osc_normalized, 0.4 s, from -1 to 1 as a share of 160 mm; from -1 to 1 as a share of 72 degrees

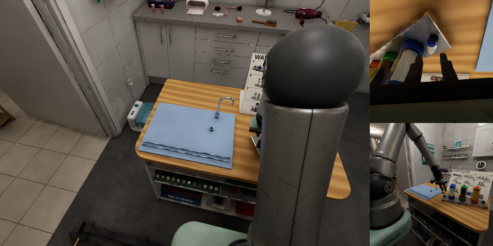R 513 -55 104, 34 -23 -91, 16 97 -19, 32. Base. Camera 7 167 712, 63 14 -77, 22 -98 0

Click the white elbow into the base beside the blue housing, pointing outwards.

[-0.015, -0.025, 0.037, 0.120, -0.078, -0.071, 0.43, 0.000, 0.000, 0.000]
